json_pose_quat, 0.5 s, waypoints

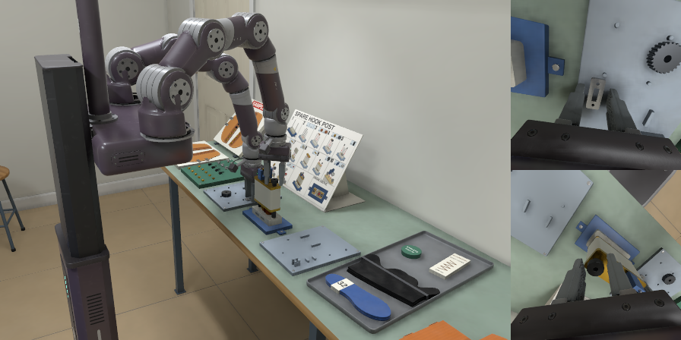R 444 -54 168, 0 0 -100, -75 66 0, 35. L 473 151 24, 0 0 -100, -1 100 0, 36. Base. Camera -273 -1250 742, 44 82 -36, 88 -47 1
{"right": {"position": [0.444, -0.054, 0.168], "rotation": [0.002, 0.412, -0.911, 0.000], "gripper": 0.035}, "left": {"position": [0.473, 0.151, 0.024], "rotation": [0.001, 0.007, -1.000, -0.001], "gripper": 0.036}, "base": [0.000, 0.000, 0.000]}

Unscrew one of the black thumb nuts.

{"right": {"position": [0.441, -0.069, 0.168], "rotation": [0.002, 0.411, -0.912, 0.000]}, "left": {"position": [0.473, 0.151, 0.023], "rotation": [0.002, 0.007, -1.000, -0.002]}}
